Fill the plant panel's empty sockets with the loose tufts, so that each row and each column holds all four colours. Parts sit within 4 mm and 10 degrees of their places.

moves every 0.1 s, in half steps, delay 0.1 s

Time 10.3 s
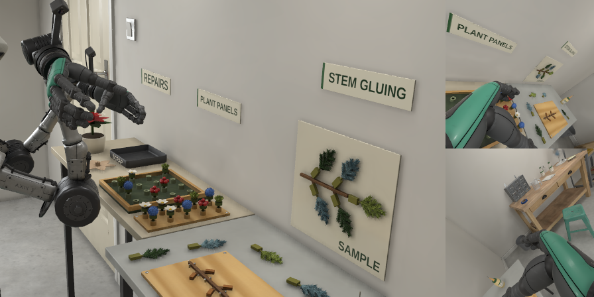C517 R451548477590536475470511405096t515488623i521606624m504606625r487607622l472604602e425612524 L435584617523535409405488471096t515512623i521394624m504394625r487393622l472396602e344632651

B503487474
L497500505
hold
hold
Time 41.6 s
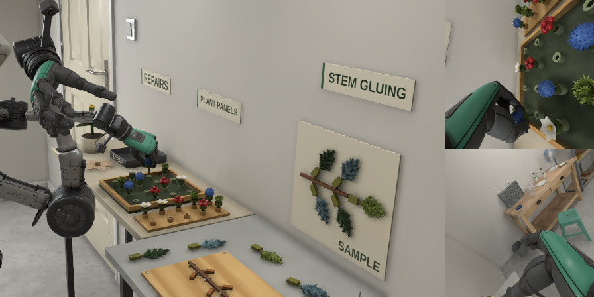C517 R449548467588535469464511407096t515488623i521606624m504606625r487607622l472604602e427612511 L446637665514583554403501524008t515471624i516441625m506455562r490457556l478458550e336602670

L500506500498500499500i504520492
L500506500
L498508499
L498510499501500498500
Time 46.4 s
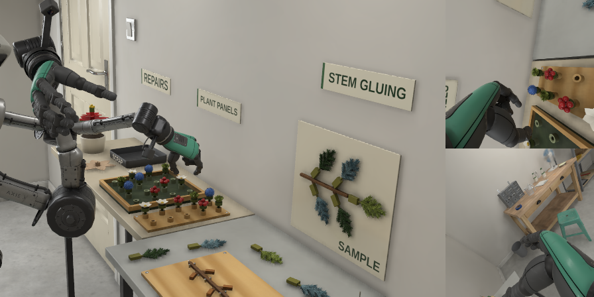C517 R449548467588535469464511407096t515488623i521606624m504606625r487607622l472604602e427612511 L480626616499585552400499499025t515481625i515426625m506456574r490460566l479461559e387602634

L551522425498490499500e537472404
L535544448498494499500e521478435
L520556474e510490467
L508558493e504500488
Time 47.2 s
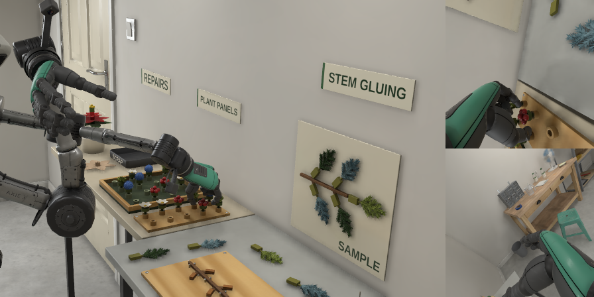C517 R449548467588535469464511407096t515488623i521606624m504606625r487607622l472604602e426612511 L492642599495585552400499492025t515481625i515426625m506456574r490460566l479461559e396596613

L500502500
hold
hold
L498500499t500497500i500502500
L497502496500498500500t500494500i500505500
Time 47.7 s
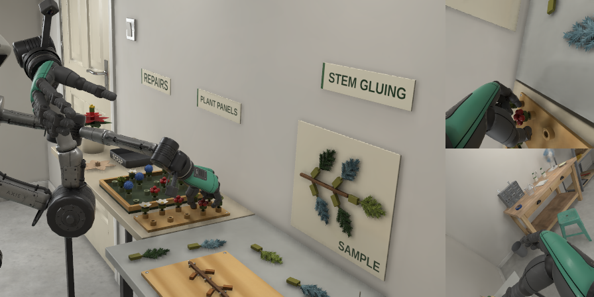C517 R449548467588535469464511407096t515488623i521606624m504606625r487607622l472604602e427612511 L492643599495585552400499492025t515481625i515426625m506456574r490460566l479461559e396596613

hold
Lt500495500i500505500e502492501
Lt500495500i500505500
hold
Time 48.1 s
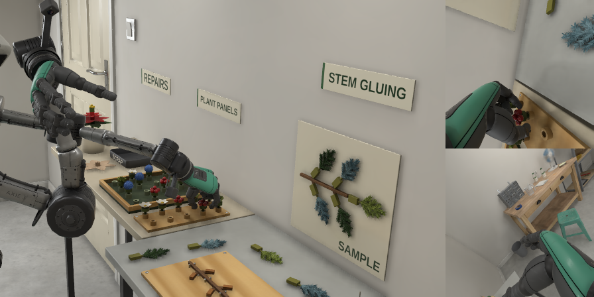C517 R449548466588535469464511407096t515488623i521606624m504606625r487607622l472604602e427612511 L492644599495585552400499492017t515475625i515430625m506456574r490460566l479461559e396595613

Lt500495500i500505500
Lt499495500i500505500
Li500505500
Lt500499500i500501500
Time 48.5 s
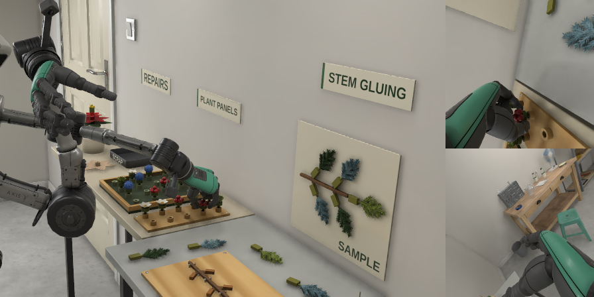C517 R449548467588535469464511407096t515488623i521606624m504606625r487607622l472604602e427612511 L492644599495585552400499492009t515470625i515436625m506456574r490460566l479461559e396595613

Lt501493498i501507498m500500499r500500499
Lt502487496i502513496m500500497r500500497l500499498
L500498500t502482494i503517494l501500497
L500486500m500500497r500500497l501499497
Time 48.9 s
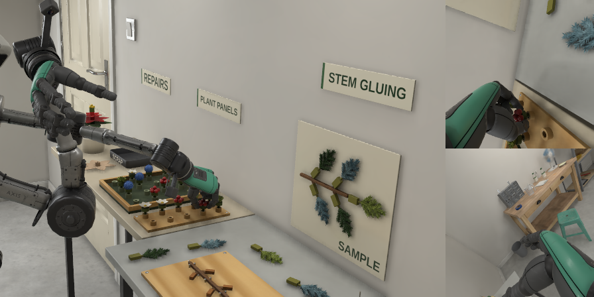C517 R449548467588535469464511407096t515488623i521606624m504606625r487607622l472604602e427612511 L492644599495585552400499492007t515468624i515437625m506456573r490460565l479461559e396595613

L499472502i503517494m500500497r500500497l501499497e503476508
L496452503m500500497e502464514
L489436508m500500497r500500497l500500498
L462442526m500500497r500500497l500500498
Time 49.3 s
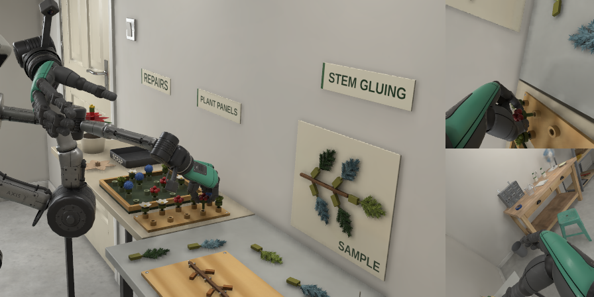C517 R449548467588535469464511407096t515488623i521606624m504606625r487607622l472604602e427612511 L492638599495585552400499492006t515468624i516438625m507456569r491460561l479460555e396591615

L436456548
L420472563m500500497r499499498l500499498
L414482564
L412492564501500503500m500500497r500499498
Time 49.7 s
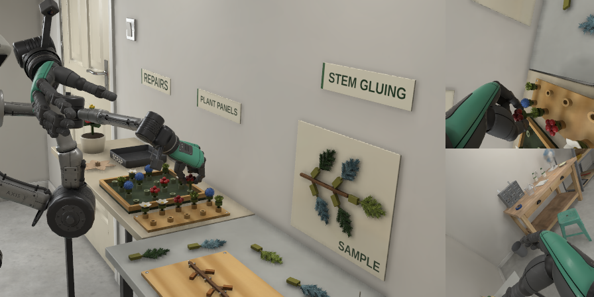C517 R449548467588535469464511407096t515488623i521606624m504606625r487607622l472604602e426612511 L480628607496585552400500492006t515468624i516438625m507456566r490460558l479460553e391588633

L412496564
L414500564m500499498r500499499l500499499
L414500564
L414500564
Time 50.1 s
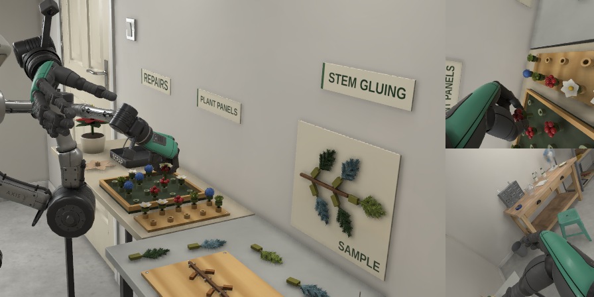C517 R449548466588535469464511407096t515488623i521606624m504606625r487607622l472604602e426612511 L461626621496585552400500493006t515468624i516438625m507456563r490459557l479459552e377590652

L412500564r499498499
L412500564
L414502564e403490552
L415506563502500501500e400486544
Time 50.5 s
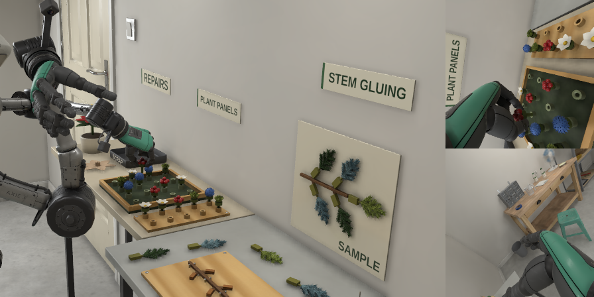C517 R449548467588535469464511407096t515488623i521606624m504606625r487607622l472604602e426612511 L443626634496585553400500492006t515468624i516438625m507455562r490457556l478458551e358590666

L419506560
L429514552
L446522540
L469534522499500502500
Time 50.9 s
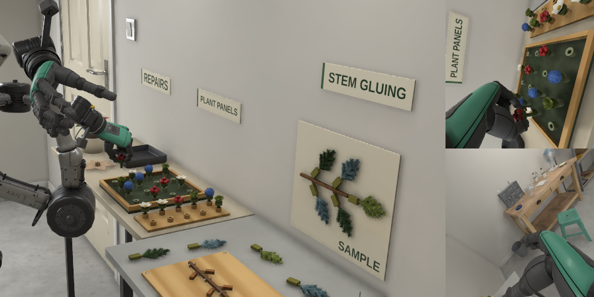C517 R449548467588535469464511407096t515488623i521606624m504606625r487607622l472604602e427612511 L425628647497584553400501493006t515468624i516438625m507455562r489457556l478458551e337588673

L490540506
L500536500
L500526500
L500512500
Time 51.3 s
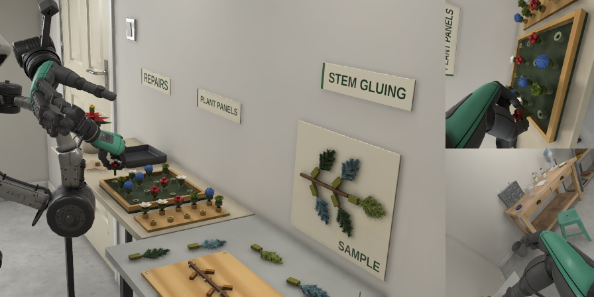C517 R449548467588535469464511407096t515488623i521606624m504606625r487607622l472604602e427612511 L421635650496585553400500493006t515468624i516438625m507455562r489457556l478458551e331589674

hold
hold
hold
L498502499t503481493i503519493
L496506498501500498500
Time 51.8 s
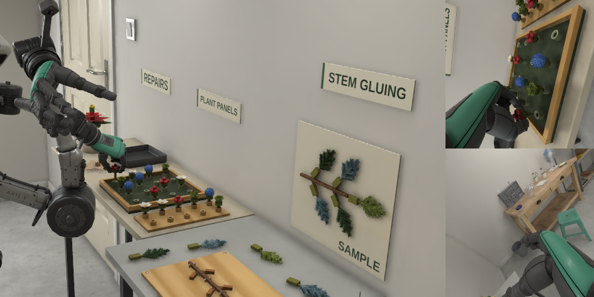C517 R449548467588535469464511407096t515488623i521606624m504606625r487607622l472604602e427612511 L421637650496585553400500493006t515468624i516438625m507455562r489457556l478458551e331590674

L496508498
L498508499i503520493
L500508500
L500506500
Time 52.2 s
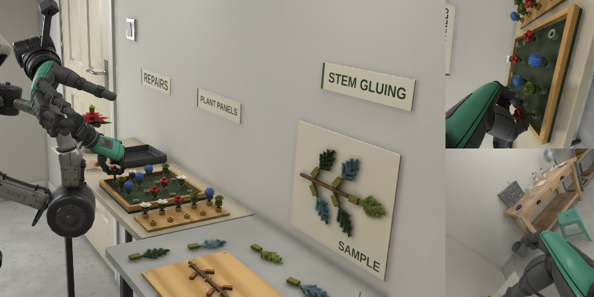C517 R449548467588535469464511407096t515488623i521606624m504606625r487607622l472604602e427612511 L421639650496584554400500493006t516467624i516437625m507455562r489457556l478458551e331590674

L500506500
L498508499
L498510499
L498512499501500498500
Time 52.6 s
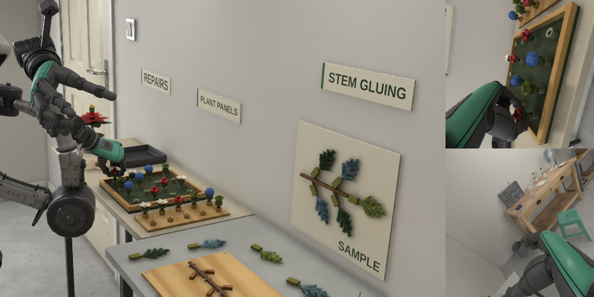C517 R449548467588535469464511407096t515488623i521606624m504606625r487607622l472604602e427612511 L421640650497584554400501493006t516467624i516437625m507455562r489457556l478458551e331591674

L498516499499500497500
L498516499499500497500
L498518499
L500518500
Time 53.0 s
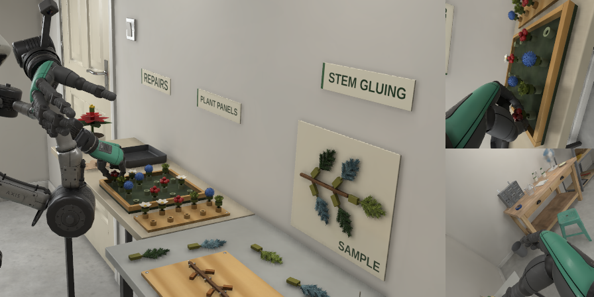C517 R448548466588535469464511407096t515488623i521606624m504606625r487607622l472604602e427612511 L421643650498584554400503493006t515467624i516437625m507455562r489457556l478458551e330591674

L500514500500500500500
hold
L497506501499500502500t506481494
L499502502497500505500
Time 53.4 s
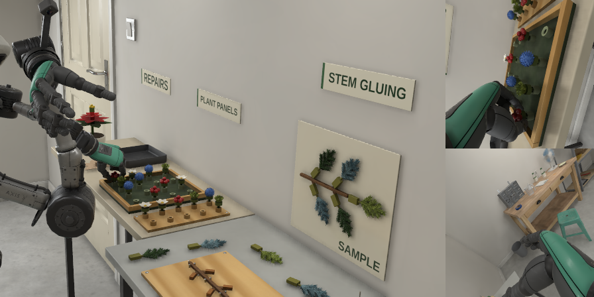C517 R448548466588535469464511407096t515488623i521606624m504606625r487607622l472604602e427612511 L421644649499584554400503493006t514467624i516438625m507455562r489457556l478458551e330592673

L499498502
L499498502500500504500
L500498500
hold
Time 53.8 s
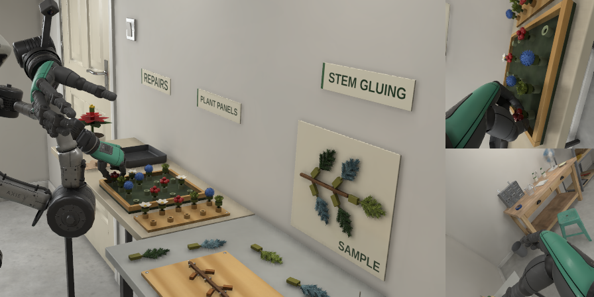C517 R449548467588535469464511407096t515488623i521606624m504606625r487607622l472604602e427612511 L421643650496584554400500493006t516468624i516438625m507455562r489457556l478458551e331592674

hold
L500500500t502485495i502515495
Lt500495499i500505499
Lt500501500i500499500
Lt500501500i500499500
Lt500502500i500498500
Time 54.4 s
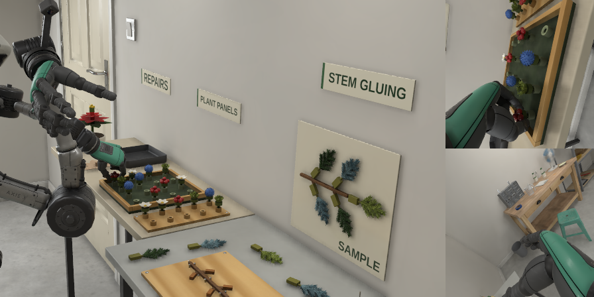C517 R449548466588535469464511407096t515488623i521606624m504606625r487607622l472604602e427612511 L421643650496584554400500493009t516469624i516436626m507455562r489457556l478458551e331592673

Lt500502500i500498500
Lt500506500i500495500m500501502r500501501l500501501
L500498500t500510500i500491500m500501506l500500503
Lt499509500m500500507r500502506l500501504
Li499495500m500500506r500501504l501503504
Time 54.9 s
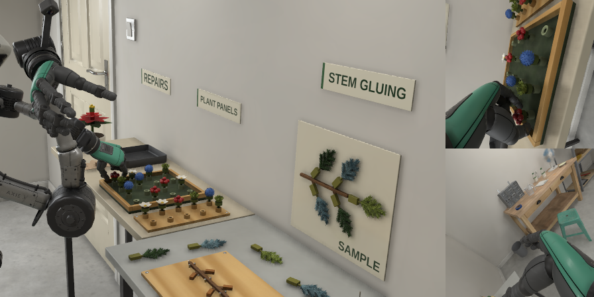C517 R449548467588535469464511407096t515488623i521606624m504606625r487607622l472604602e427612511 L421643650496584554400500493020t516477624i516429626m507456566r490458557l478458553e331592673

Lm500500506r501503504l501502505
Lr500501505
L498496499m500501503
L498484499r500499503l500500502
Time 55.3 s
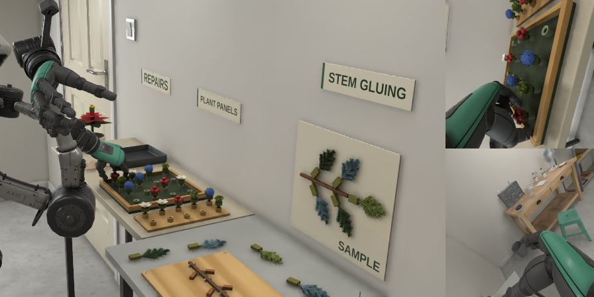C517 R449548467588535469464511407096t515488623i521606624m504606625r487607622l472604602e427612511 L421643650496584554400500493025t515481624i515426626m507456573r490460564l478461558e331592673

L500470500
L505452494500502500500r500500501
L513440482500504500500e521484499
L536450455498510499500e550488494
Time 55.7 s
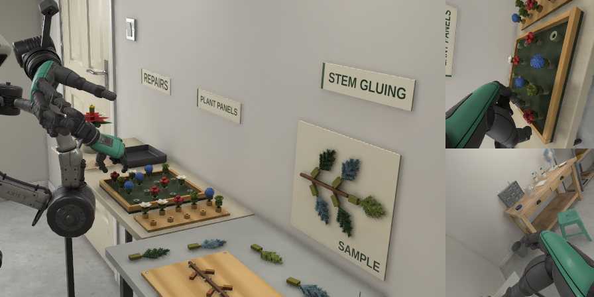C517 R449548467588535469464511407096t515488623i521606624m504606625r487607622l472604602e427612511 L422635649497584554400500494025t515481624i515426626m507457574r490460566l478461560e331590674

L555468431497516501500
L566482417499518502500
L567490415499518502500
L565496414497520501500
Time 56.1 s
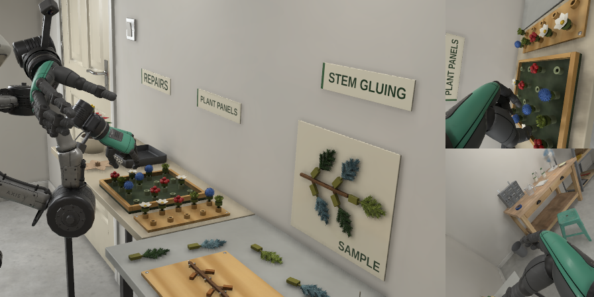C517 R449548467588535469464511407096t515488623i521606624m504606625r487607622l472604602e427612511 L434629634502585553400499505025t515481624i515426626m507457574r490460566l478461560e346590671

L565498414498520499500e580504460
L565500414498520499500e576502455
L565500414496520498500e572504451
L565504414496520500500e566506448
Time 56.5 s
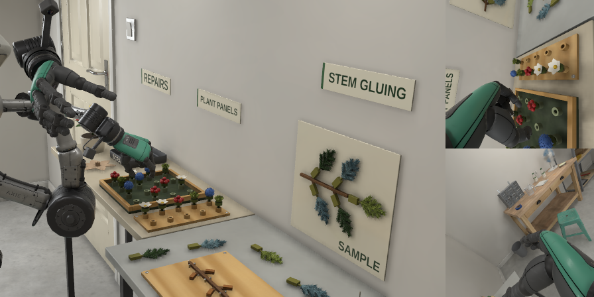C517 R449548467588535469464511407096t515488623i521606624m504606625r487607622l472604602e427612511 L449628615509586550402499519025t515481624i515426626m507457574r490460566l478461560e364591662

L563512419497518501500e561506445
L554524433498516499500
L539538448498512499500
L521548472498508499500
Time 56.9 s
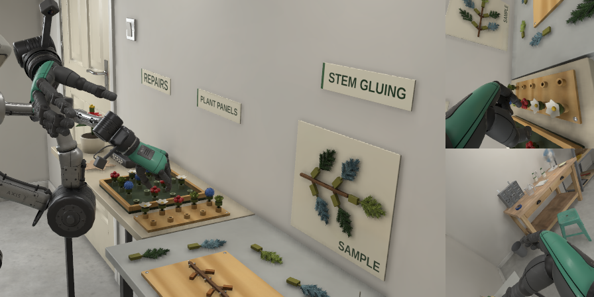C517 R449548466588536469464511408096t515488623i521606624m504606625r487607622l472604602e427612511 L462632599514587548405498531025t515481624i515426626m507457574r490460566l478461560e378593651

L505550494
L498540504499500497500
L499526502
L500512500
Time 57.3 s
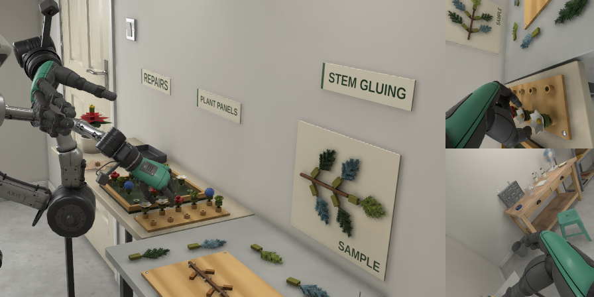C517 R449548467588535469464511407096t515488623i521606624m504606625r487607622l472604602e427612511 L464642597516587547406499533025t515481624i515426626m507457574r490460566l478461560e379598648

hold
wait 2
Lt500495500i500506500
L500500500
Lt500495500i500507500
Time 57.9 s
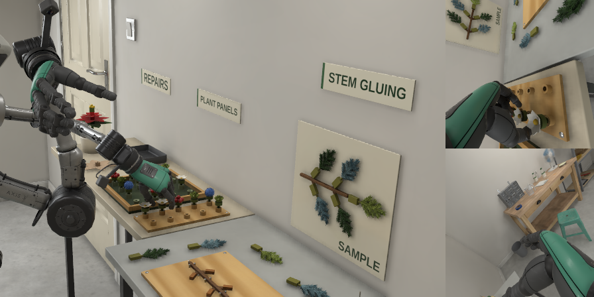C517 R449548467588535469464511407096t515488623i521606624m504606625r487607622l472604602e427612511 L464643597516587547406500533023t515480624i515427626m507457574r490460566l478461560e379598648

Lt500496500i500507500
L500500500t499496500i500507500
Lt500496500i501507500
Lt500495500i501507500
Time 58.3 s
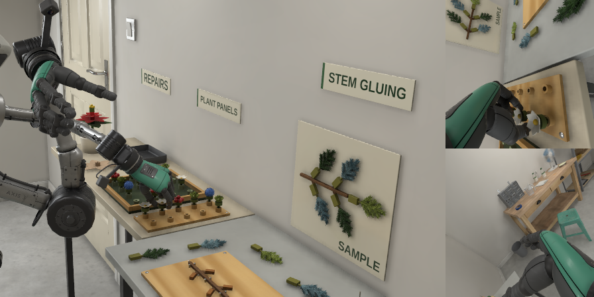C517 R449548467588535469464511407096t515488623i521606624m504606625r487607622l472604602e427612511 L464643597516587547406500533013t515474624i515436626m507457574r490460566l478461560e379598648

Lt500495500
Lt500497499i501506498
Lt501491498i502512496m500500499r500500498l501500498
Lt501485495i503518493m500500497r500500497
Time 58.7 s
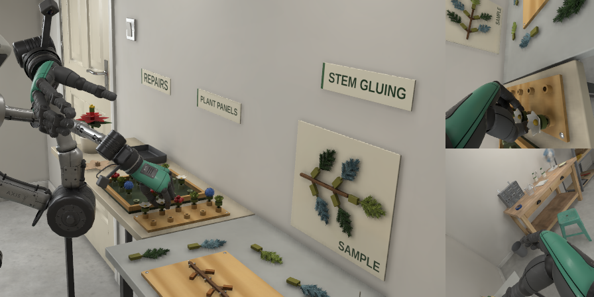C517 R449548466588535469464511407096t515488623i521606624m504606625r487607622l472604602e427612511 L464643597516587547406500533009t515472625i516439627m507457574r490460566l478461560e379598648

Lt501483495i503519493l501499497
Lt501483495i503520493m500500497r500500497
Lm500500497r500500497l501500498
L497498501m500500497l500500498
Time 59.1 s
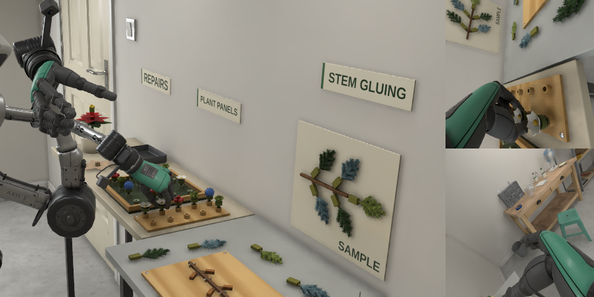C517 R449548467588535469464511407096t515488623i521606624m504606625r487607622l472604602e427612511 L464643597516587547406500533007t515470624i516440626m507457571r490460563l479460557e379599648

Lm500500497r500500497l500500498
hold
Lm500500497r500499497l500499498
hold
Lm500500497r500499498l500499498
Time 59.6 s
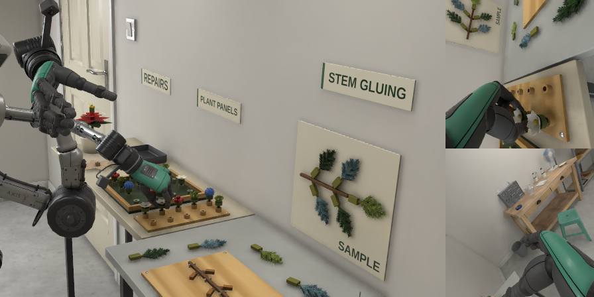C517 R449548466588535469464511407096t515488623i521606624m504606625r487607622l472604602e427612511 L464643597516587547406500533007t515470624i515440626m507456566r490460558l478459553e379599648

L497492501
L497482501
L496462500m500499499r500499499l500499499
L496442500e504470504
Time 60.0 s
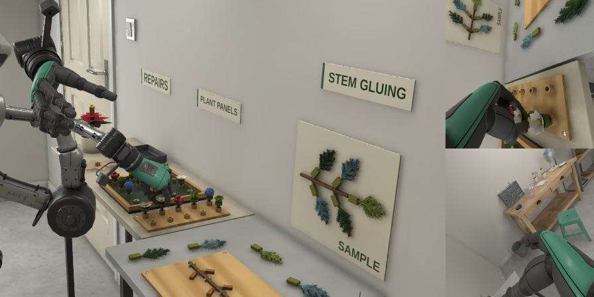C517 R449548467588536469464511407096t515488623i521606624m504606625r487607622l472604602e427612511 L464641597516587547406500533007t515470624i515439626m507456564r490459557l478459552e379598648

L483434512
L459440533r499498499
L439458550
L428480558
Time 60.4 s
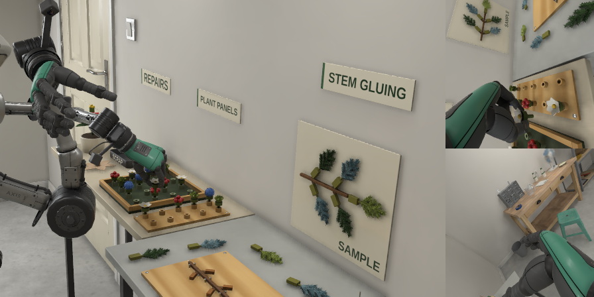C517 R449548466588536469464511407096t515488623i521606624m504606625r487607622l472604602e427612511 L458628601517587547406500534007t515470624i515440626m507455563r490457556l478458551e376592652

L433504554
L445520544
L463532529e458504526
L485540513
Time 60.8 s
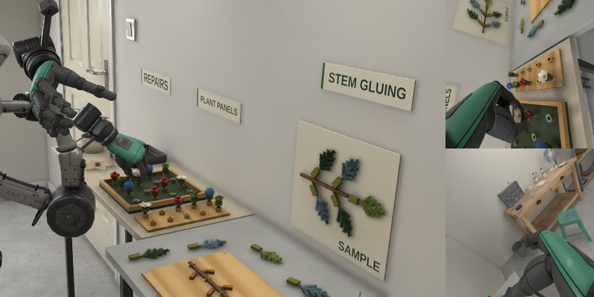C517 R449548467588535469464511407096t515488623i521606624m504606625r487607622l472604602e427612511 L444629612517587547406500534007t515470624i515440626m507455563r490457556l478458551e362592663

L496538503
L500530500
L501516498
L499506497
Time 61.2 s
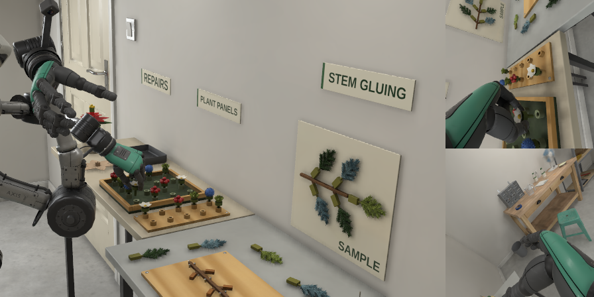C517 R449548467588536469464511407096t515488623i521606624m504606625r487607622l472604602e427612511 L444637613516587547406499533007t515470624i515440626m507455563r490457556l478458551e359595664

hold
L500500500
hold
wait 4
L502500501496500496500t502482494i504522491
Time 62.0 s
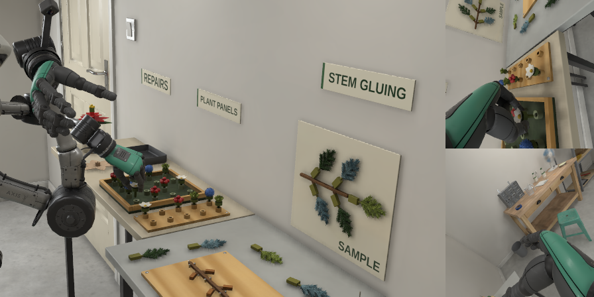C517 R449548467588535469464511407096t515488623i521606624m504606625r487607622l472604602e427612511 L444637613516587547406500533007t515470624i515440626m507455563r490457556l478458551e359595664

L502502501490500493500t502481494i504523491
L501506503492500494500
L499506502
L500506500
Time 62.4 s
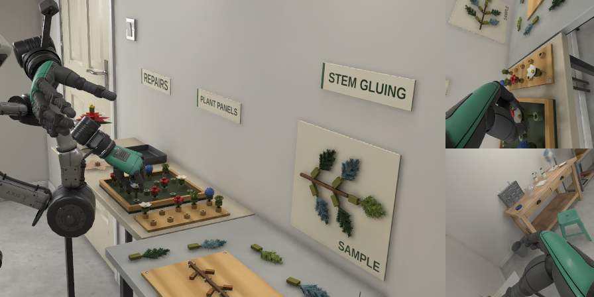C517 R449548467588535469464511407096t515488623i521606624m504606625r487607622l472604602e427612511 L444638613520588543406505533007t515470624i515440626m507455563r490457556l478458551e357596665

L500506500
L500508500
L500508500
L498510499
